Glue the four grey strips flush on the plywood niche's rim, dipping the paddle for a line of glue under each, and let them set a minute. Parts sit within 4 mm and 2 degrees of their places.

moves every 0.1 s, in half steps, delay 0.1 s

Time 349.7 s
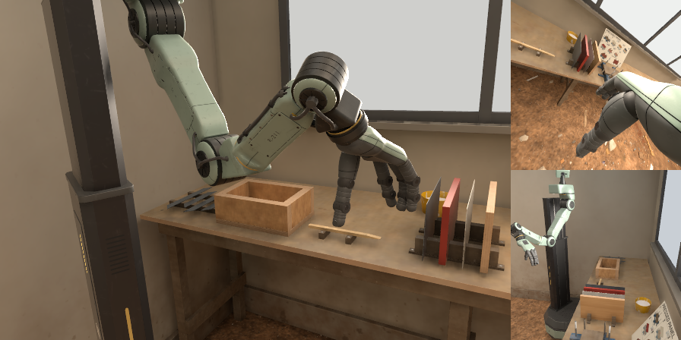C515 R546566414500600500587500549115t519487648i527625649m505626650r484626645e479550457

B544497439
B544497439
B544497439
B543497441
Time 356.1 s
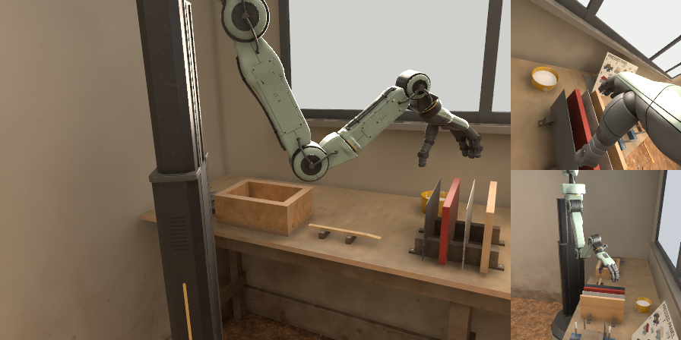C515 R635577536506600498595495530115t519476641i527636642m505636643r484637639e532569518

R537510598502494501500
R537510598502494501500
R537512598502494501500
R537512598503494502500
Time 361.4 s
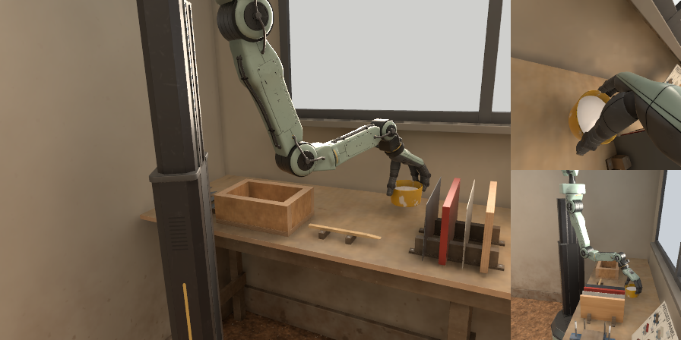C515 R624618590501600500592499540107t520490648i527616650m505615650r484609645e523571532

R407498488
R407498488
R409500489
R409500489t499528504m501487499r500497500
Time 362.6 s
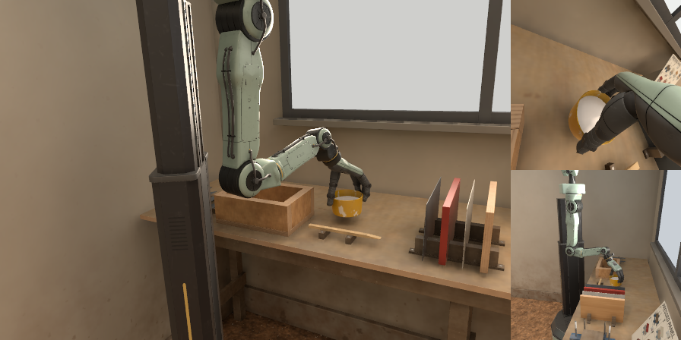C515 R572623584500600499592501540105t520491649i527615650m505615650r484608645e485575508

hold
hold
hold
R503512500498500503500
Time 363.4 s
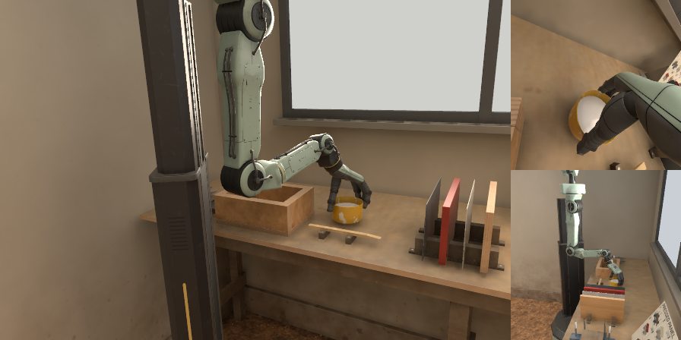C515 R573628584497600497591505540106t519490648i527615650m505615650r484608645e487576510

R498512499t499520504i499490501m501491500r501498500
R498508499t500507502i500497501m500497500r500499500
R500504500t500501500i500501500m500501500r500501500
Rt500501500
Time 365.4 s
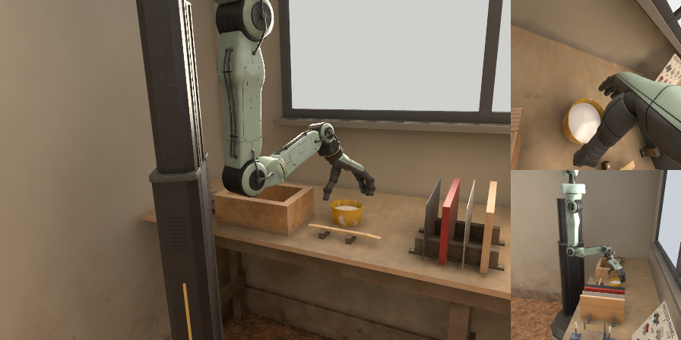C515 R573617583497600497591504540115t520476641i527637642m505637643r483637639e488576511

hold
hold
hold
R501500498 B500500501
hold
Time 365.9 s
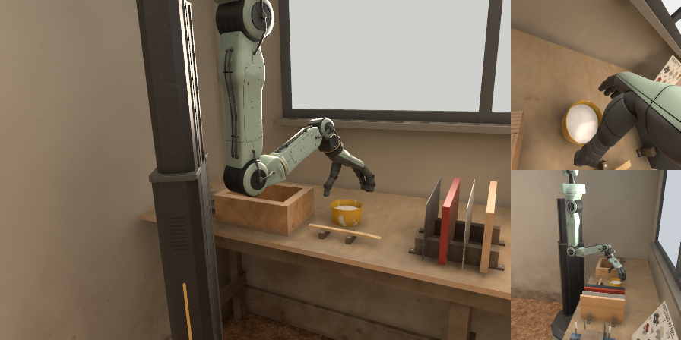C515 R573615584496600497591505540115t520476641i527637642m505637643r483637639e488576511

R504498498 B498500502
R507500498 B497500504
R508500496 B497500505
R510500497 B496500505
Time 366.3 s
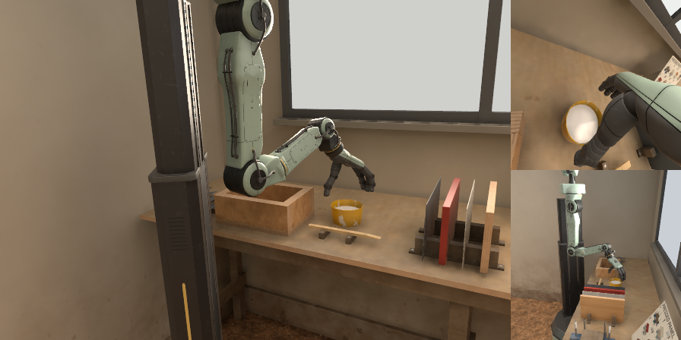C515 R573615584496600497591505541115t520476641i527637642m505637643r483637639e488576512

R514500496500502500500 B495500506
R516500492 B495500508
R517500491500502500500 B494500509
R520500490500504500500 B493500509
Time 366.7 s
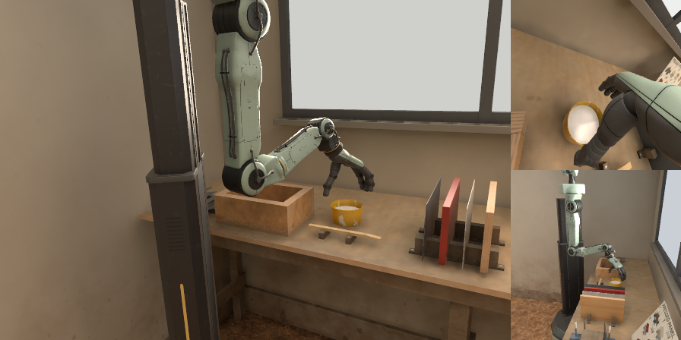C515 R572615584496600496591505542115t520476641i527637642m505637643r483637639e487576513

R521498489500504500500 B492500510
R526498487500504500500 B492500512
R528500487500504500500 B491500513
R530500485500504500500 B490500513
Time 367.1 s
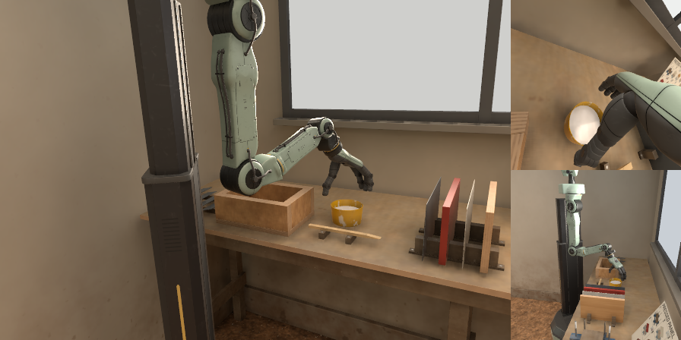C515 R572615585496600497591505542115t520476641i527637642m505637643r483637639e485576516

R531500484498506499500 B490500514
R534500483498506499500 B489500515
R536500480500506500500 B488500516
R537500479500506500500 B488500516
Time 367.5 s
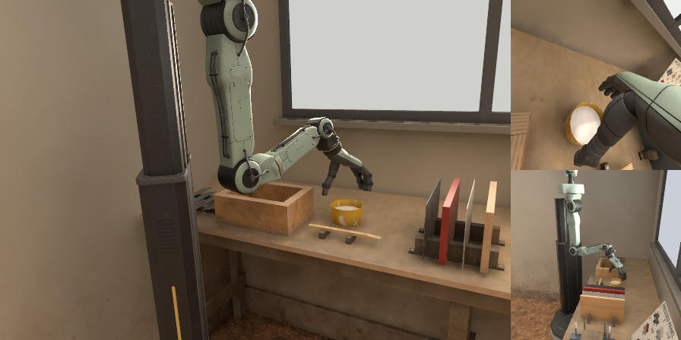C515 R571615586496600496590505542115t520476641i527637642m505637643r483637639e483576518

R539498480500506500500 B488500517
R542498479500506500500 B487500518
R543500478500506497500 B486500519
R543500478500508497500 B486500519
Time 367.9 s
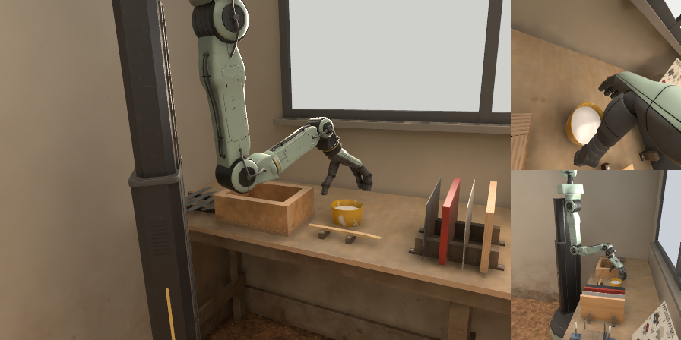C515 R571615587495600497590506543115t520476641i527637642m505637643r483637639e481576521

R545500475500508500500 B485500520
R548500474500508500500 B485500521
R550500476498508499500 B485500521
R551500474498508499500 B484500521
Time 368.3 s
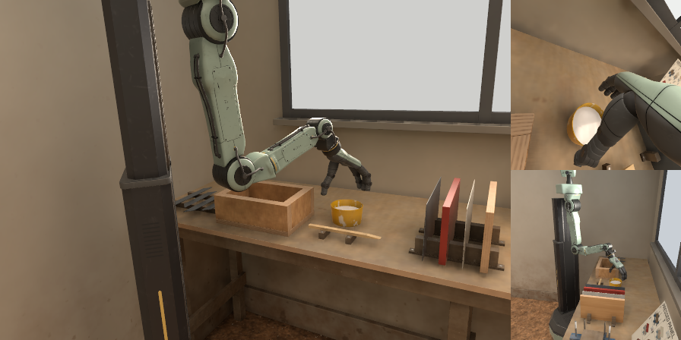C515 R571615587496600497590505543115t520476641i527637642m505637643r483637639e479576524

R552498472500508500500 B484500522
R551498471501508498500 B484500523
R552498472500508497500 B484500523
R554500471498510499500 B483500523
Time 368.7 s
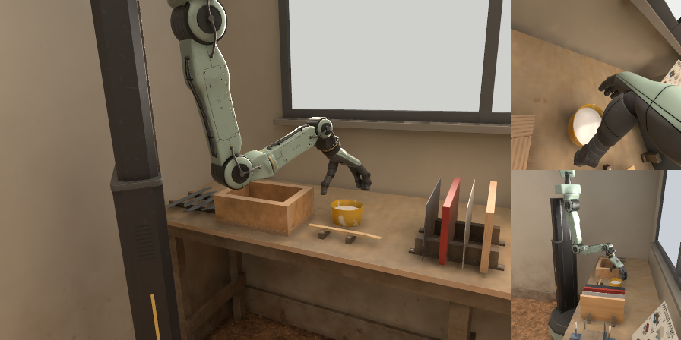C515 R571615588496600497590505544115t520476641i527637642m505637643r483637639e477575527

R555500469498510499500 B483499523
R555500469500508500500 B483499523
R555498469500508500500 B483499522
R556500468498510499500 B483500522
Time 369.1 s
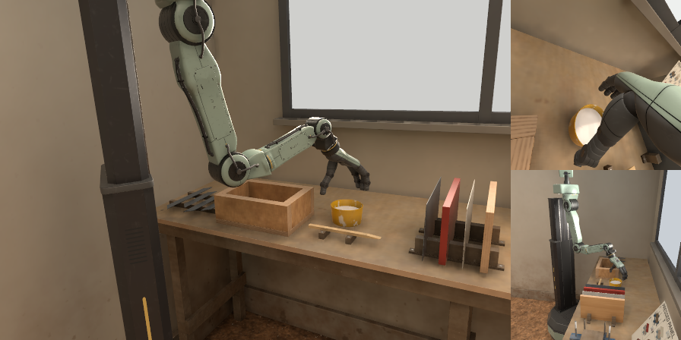C515 R570615589496600496589505544115t520476641i527637642m505637643r483637639e476573529

R556500468500510497500 B483499522
R555500469501510498500 B483499523
R555498472500510500500 B483499523
R555500469498510499500 B483499522
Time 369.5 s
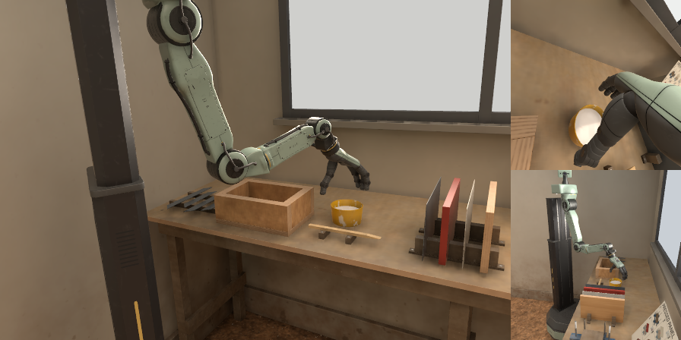C515 R570615589496600497590505544115t520476641i527637642m505637643r483637639e474572531

R556500468498508499500 B483500522
R556500468500508500500 B483500521
R555498469501510498500 B484499522
R551498471500510497500 B484499522
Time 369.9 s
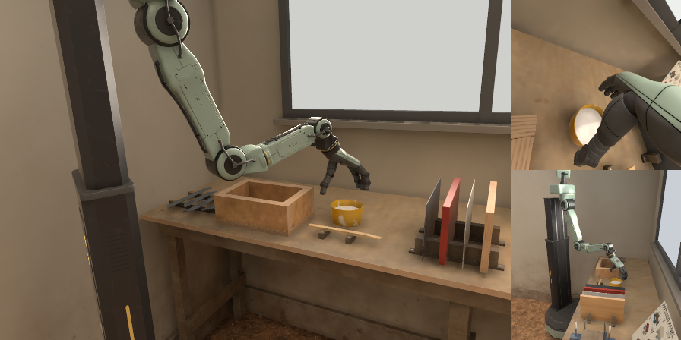C515 R570615589495600496590506544115t520476641i527637642m505637643r483637639e474569532

R551500471498508499500 B484499521
R552500470500508500500 B485500520
R552500470501510498500 B485500520
R550500468500510497500 B485500520
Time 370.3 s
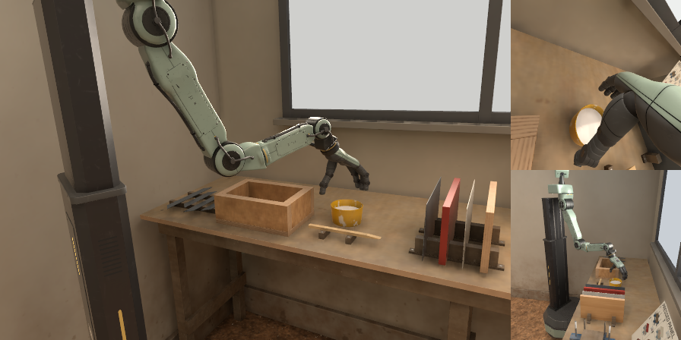C515 R570615589496600496590506544115t520476641i527637642m505637643r483637639e473566532

R547498473498508499500 B486500520
R545498475500508500500 B486500519
R545500475500508500500 B486500518
R542500472500508500500 B487500517
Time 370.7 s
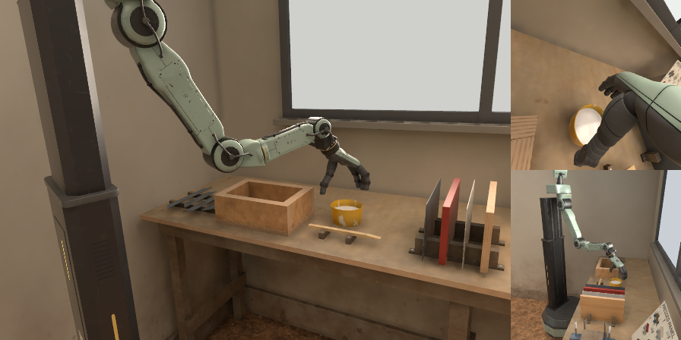C515 R570615589496600497590505543115t520476641i527637642m505637643r483637639e472563532

R542498472500506497500 B488500517
R540500475500506497500 B489500516
R537500479500506500500 B489500515
R537500479500506500500 B489500515
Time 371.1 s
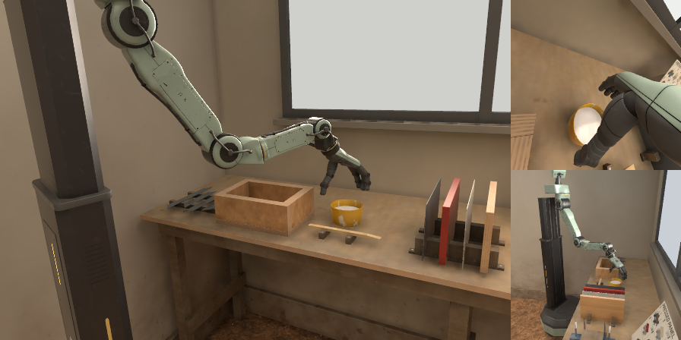C515 R570615588496600496590505543115t520476641i527637642m505637643r483637639e471560532

R536500477500506500500 B490500514
R531500476500506500500 B491500513
R532500479498506499500 B492500511
R529498482500506497500 B492500511
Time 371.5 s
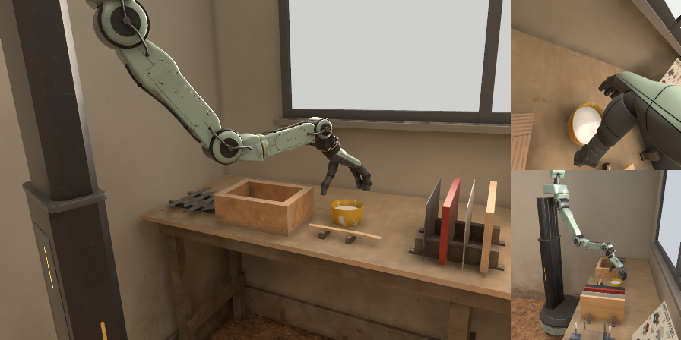C515 R571615587495600497590506543115t520476641i527637642m505637643r483637639e472557532

R526500483501506498500 B493500510
R524500483500504500500 B493500509
R521498483500504500500 B494500507
R518500484 B495500506
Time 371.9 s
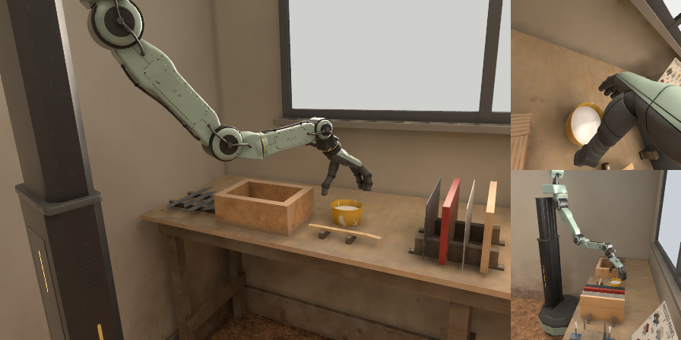C515 R571615586496600496591505542115t520476641i527637642m505637643r483637639e472554531

R516500487500502500500 B496500506
R515500491500502500500 B497500505
R512500491500502500500 B498500504
R507500491498502499500 B498500502
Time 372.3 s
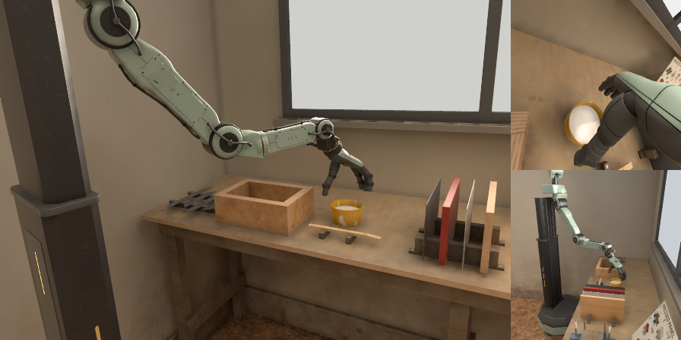C515 R572615585496600497591505542115t520476641i527637642m505637643r483637639e472553531

R506500492498502499500
R503500492500502500500
R503500492
hold
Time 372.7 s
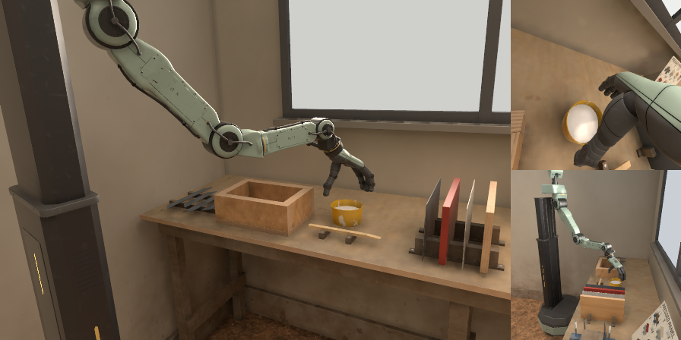C515 R572615583496600496591505541115t520476641i527637642m505637643r483637639e472553530

hold
hold
Ri500499501
Rt500502502i501497503m501499501r500494502
Rt500506504i502493505m502496503r500467502
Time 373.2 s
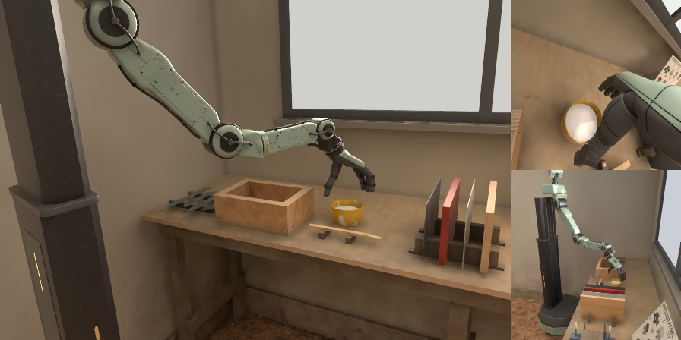C515 R573615583496600496591505540115t520476641i527637642m505637643r483637639e473553530

Rt500509506i503487507m502492505r501422478
Rt500509505i503490505m502491505r503421449
Ri502495503m502493504r504449442
Rm501496502r503485465
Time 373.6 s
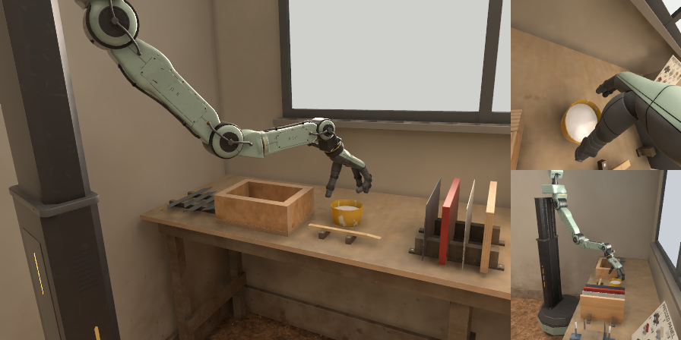C515 R573615583496600496591505540115t520483646i530626649m507630648r484563620e473553530

hold
Rr500500494
R496500492500496500500t500507501i500498500m500497500
R487502472503486500500t500511501i500495500m500494500
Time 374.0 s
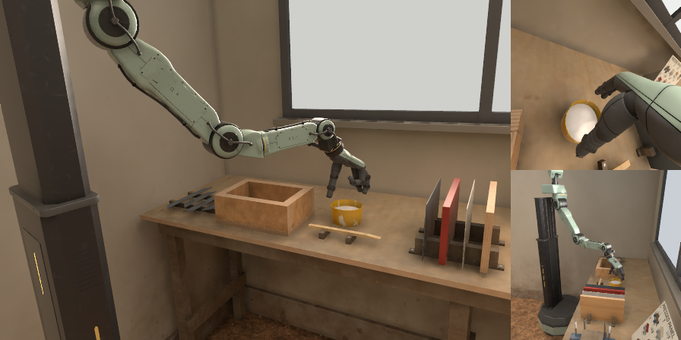C515 R573615583496600496591505540115t520487647i531624650m508626650r487548584e472553530

R476506450506476499500t500513501i500492500m500491500
R471506439506470499500t500512500i500493499m500489500
R470506435506468499500t500511500m500489500
R468508434506466499500t499511500i500495499m500489500
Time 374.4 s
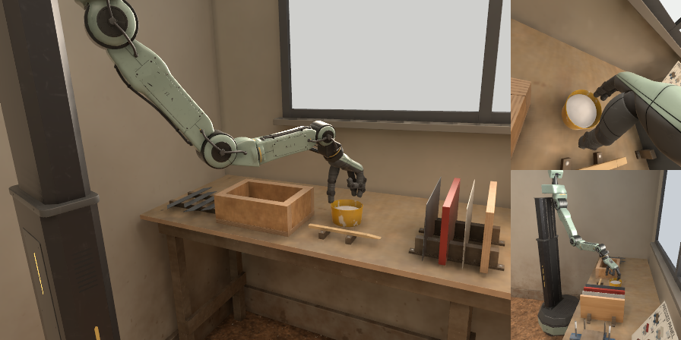C515 R568616573497600499584503555095t520501649i530614651m508617650r486548580e467559522

R470508435506466499500t499511500i500493500m500489500
R470508435506468499500t500511500i500490500m500489500
R471508436506468499500t500511500i500489500m500489500
R473506443504472501500t500510500i500490500m500489500
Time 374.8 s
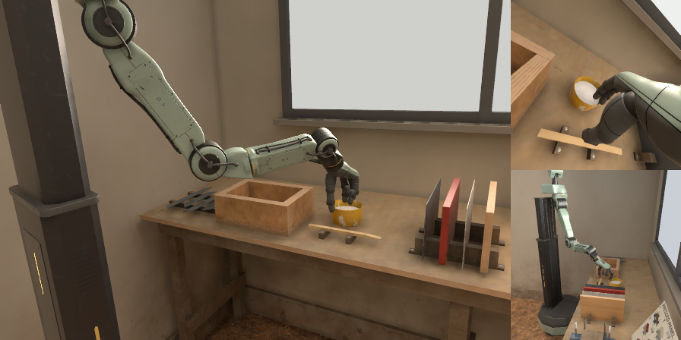C515 R561617559499600502567499574071t519514649i530605650m508603650r486548580e462564512

R482504458503480502500t500508500i500490500m500488500
R492502481502490501500t500508500i500490500m500488500
Rt500507500i500489500m500495500
Rt500502500i500494500m500495500
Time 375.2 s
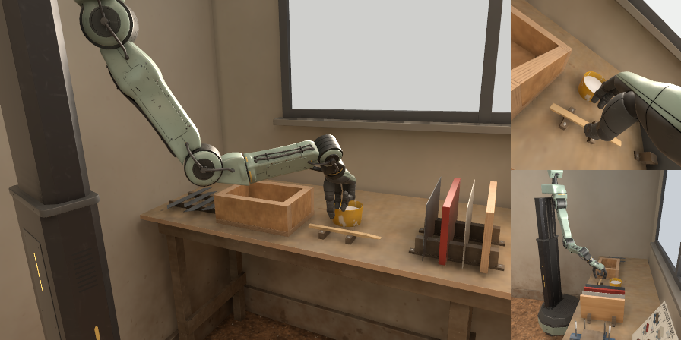C515 R557618550499600505554496584047t519525649i530592650m508588650r486548580e461565507

Rt500502500i500494500m500497500
R500500500i500498499
R500510500t500499500i500498500m500499500
R500530500499500502500t500501500i500498500m500499500
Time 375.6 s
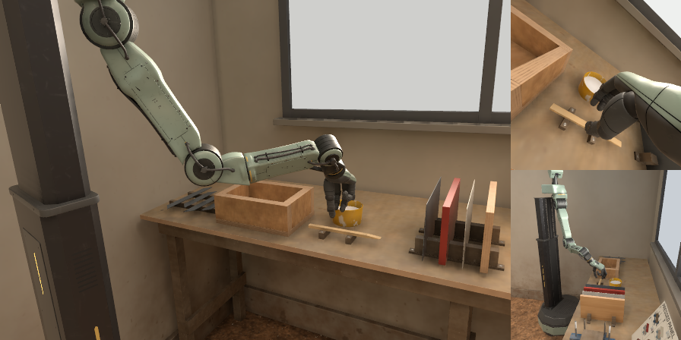C515 R557618550498600505554497584036t519528649i530584650m508583650r486548580e461565507

R498548499t501507499i500495500m500496499r500500498
R500554500t500501500i500499500m500499500r501500500
R500550500r500500501
R500540500t500498500m500502500r500500501
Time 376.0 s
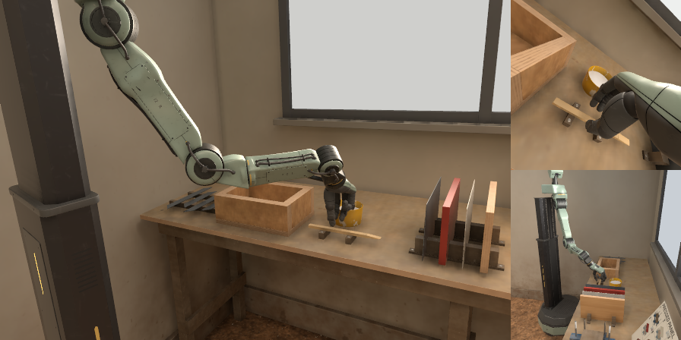C515 R557628550497600504554498584029t520532648i530581650m508581649r487548579e461564507

R497530500t500502500i500496500m500497500
R499518502t500505500i500495500m500495500
R500508500i500494500
Rt500504500i500494500m500495500
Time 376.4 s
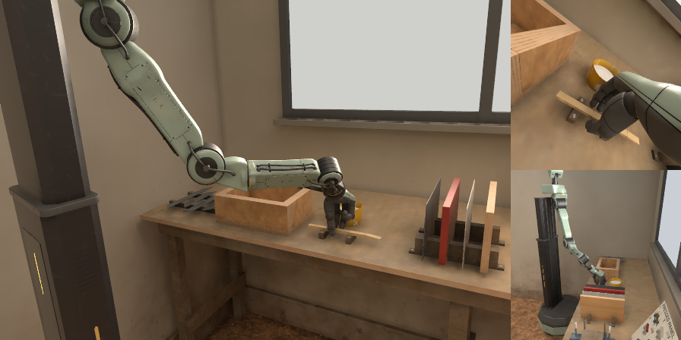C515 R557635550498600504554498584028t520532649i530579650m508580650r487548580e462564508

Rt500504500i500494500m500495500
Rt500504500i500494500m500495500
Rt500504500i500494500m500495500
Rt500504500i500494500m500495500
